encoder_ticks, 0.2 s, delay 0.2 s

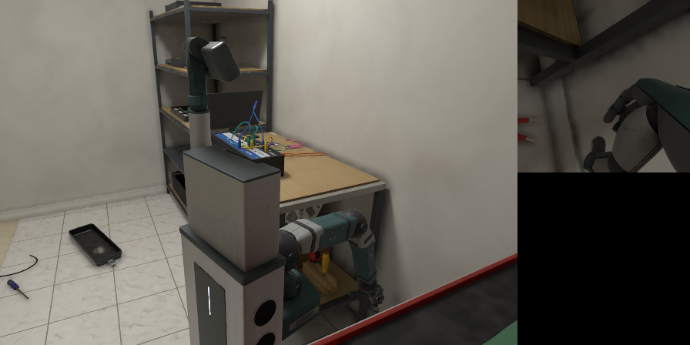R joints -1 89 71 -23 -26, 686 9 266, 14 -26 -95, 93 37 4, 14, tips 17 27 106, 17 67 108, 6 43 74. Torso joints 335. Base. Camera -482 -572 1339, 60 72 -35, 77 -64 0
2037,3064,2853,1792,1749,14,17,27,106,17,67,108,6,43,74,335,0,0,2048

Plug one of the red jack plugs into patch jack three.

2037,3066,2853,1791,1750,13,17,27,107,17,67,108,6,44,74,328,0,0,2048
